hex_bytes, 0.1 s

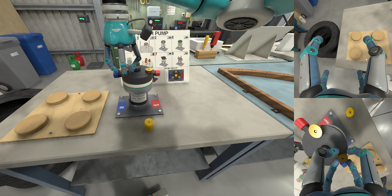R -73 131 308, 0 100 0, -98 0 -20, 30, tips 0 -22 122, 22 0 122, 0 22 123, -22 0 123. L -432 34 140, -32 71 63, 67 -30 68, 122, tips 0 68 123, 68 0 123, 0 -67 124, -68 0 123. Base. Head -23 39. Camera 318, 0 63 78, 100 0 0

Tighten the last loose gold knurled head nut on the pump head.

7FD8007E98018027ACB8B80080080080080080080080080080080080080080080080080080006B800800800800800800800800800800800800800800800800800
